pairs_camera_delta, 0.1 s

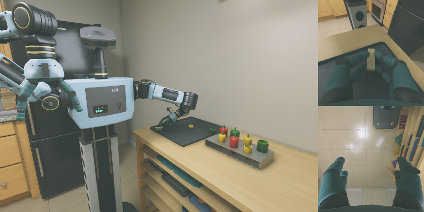R -294 11 450, 1 97 23, 80 -15 58, 112, tips 19 -66 131, 19 66 131, -19 66 131, -19 -66 131. L 21 149 1248, -81 59 -2, -19 -23 95, 9, tips 18 14 130, 19 -11 130, -19 -17 131, -19 16 131. Base. Camera 1330, -1 -97 -23

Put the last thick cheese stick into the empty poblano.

R: position x=+0 y=+0 z=+0 | L: position x=+0 y=+0 z=+0 grip=-4 thumb thumb_x=+0 thumb_y=-2 thumb_z=+0 index index_x=+0 index_y=+2 index_z=-1 middle middle_x=+0 middle_y=+6 middle_z=-2 ring ring_x=+0 ring_y=-6 ring_z=-2
